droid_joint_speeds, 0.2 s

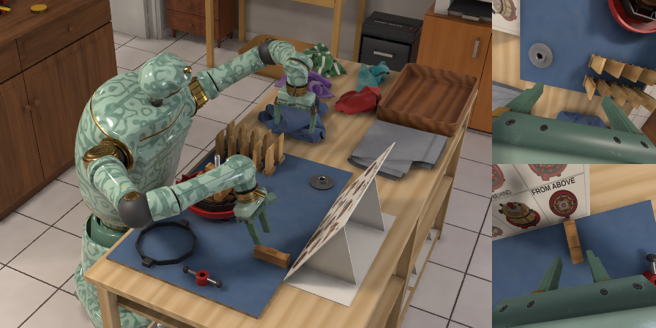R joints 124 41 -90 99 -129 105 26, 641 -193 91, 33 1 -94, -1 -100 -1, 46. L joints 143 46 -97 97 -113 131 -84, 541 241 184, -1 1 -100, -100 -1 1, 110. Torso joints 117. Base. Camera 1235 -1454 1297, -37 73 -57, 89 46 1

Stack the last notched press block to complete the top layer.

[-0.10, 0.02, -0.01, 0.00, -0.04, -0.10, 0.03, 0.58, 0.00, 0.00, 0.00, 0.00, 0.00, 0.00, 0.00, 0.00, 0.000, 0.000, 0.000, 0.00]
